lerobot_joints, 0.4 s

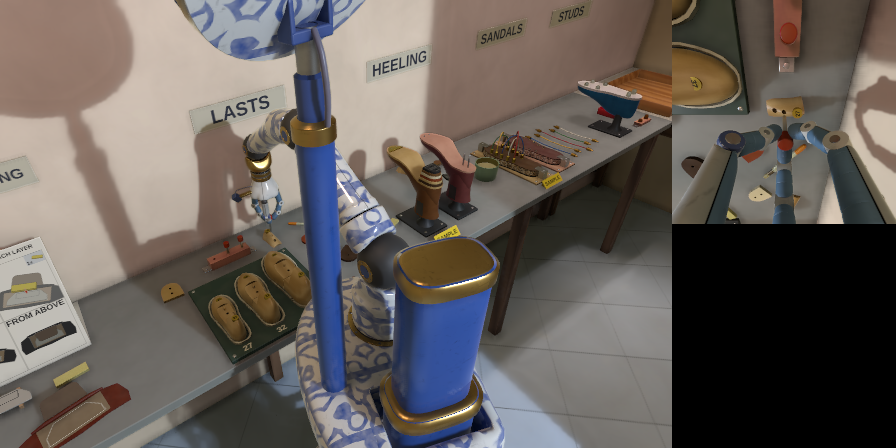R joints -19 51 -2 74 1 55 29, 605 171 96, 1 -1 -100, 98 -20 1, 11, tips 0 -11 146, 12 7 146, -13 8 146. Torso joints 535. Base. Camera -580 266 922, 78 -20 -59, -29 -96 -5
{"j1.pos": -18.9, "j2.pos": 50.5, "j3.pos": -1.8, "j4.pos": 74.2, "j5.pos": 0.7, "j6.pos": 55.0, "j7.pos": 28.8, "grip.pos": 7, "thumb_x.pos": 0.0, "thumb_y.pos": -11.1, "thumb_z.pos": 145.6, "index_x.pos": 11.6, "index_y.pos": 7.0, "index_z.pos": 145.9, "middle_x.pos": -12.9, "middle_y.pos": 8.0, "middle_z.pos": 145.8, "t1.pos": 535.2, "forward.pos": 0.0, "left.pos": 0.0, "turn_left.pos": 0.0}

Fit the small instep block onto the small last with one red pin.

{"j1.pos": -20.3, "j2.pos": 51.3, "j3.pos": -2.7, "j4.pos": 74.4, "j5.pos": -0.3, "j6.pos": 53.9, "j7.pos": 30.2, "grip.pos": 12, "thumb_x.pos": 0.0, "thumb_y.pos": 10.7, "thumb_z.pos": 131.7, "index_x.pos": -18.0, "index_y.pos": -8.3, "index_z.pos": 122.9, "middle_x.pos": 15.7, "middle_y.pos": -9.8, "middle_z.pos": 122.9, "t1.pos": 535.2, "forward.pos": 0.0, "left.pos": 0.0, "turn_left.pos": 0.0}
